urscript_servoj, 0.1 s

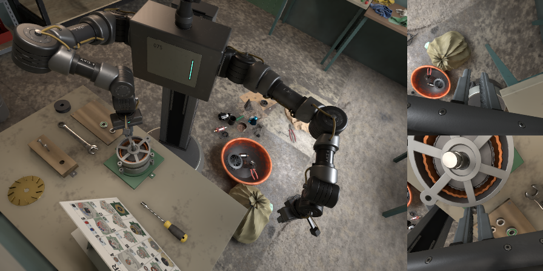R joints 109 10 -110 132 -65 3 -11, 362 -93 121, 0 0 -100, 65 -76 0, 9. L joints 105 65 -124 74 -72 12 -51, 478 620 75, 1 -1 -100, 51 -86 1, 17. Torso joints 725. Base. Camera 858 215 973, -58 -1 -81, -27 95 18
servoj([1.8993, 0.1700, -1.9222, 2.3033, -1.1429, 0.0568, -0.1899]) # right
rq_move(235) # right
servoj([1.8405, 1.1423, -2.1672, 1.2901, -1.2554, 0.2073, -0.8860]) # left
rq_move(217) # left
set_torso([0.725])
set_base([0.000, 0.000, 0.0000])

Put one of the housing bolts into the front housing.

servoj([1.8891, 0.1703, -1.9288, 2.3007, -1.1433, 0.0451, -0.1943]) # right
rq_move(255) # right
servoj([1.8394, 1.1403, -2.1674, 1.2877, -1.2552, 0.2085, -0.8863]) # left
